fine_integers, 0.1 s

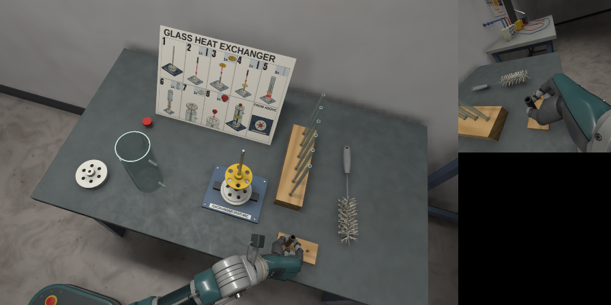R 500 -686 89, 77 -15 -62, -18 -98 1, 3, tips 15 33 124, 16 57 126, 7 44 63, -10 42 56, -22 41 51. Base. Camera 289 -538 918, 45 9 -89, 28 -96 4
50008,-68605,8881,27409,-2414,13277,319,1484,3253,12416,1580,5726,12576,675,4418,6328,-968,4166,5638,-2157,4133,5116,0,0,0

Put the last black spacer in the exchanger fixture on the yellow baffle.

50035,-68631,11469,27404,-2410,13278,0,1690,4604,12031,1834,4318,12070,674,4496,6290,-1053,4237,5583,-2113,4114,5115,-1,2,-1
